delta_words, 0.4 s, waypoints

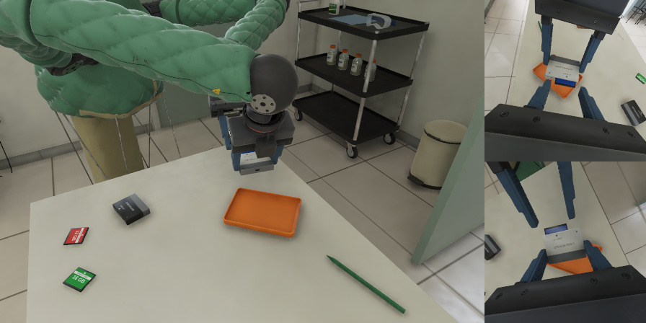R 16 378 534, -9 93 37, 97 0 24, 69. L -9 370 597, 18 64 -75, -97 0 -24, 54. Camera 498, -2 58 82, 100 3 0

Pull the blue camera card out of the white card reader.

R right 0 close 10 L right 4 down 5 near 17 tipaway 0
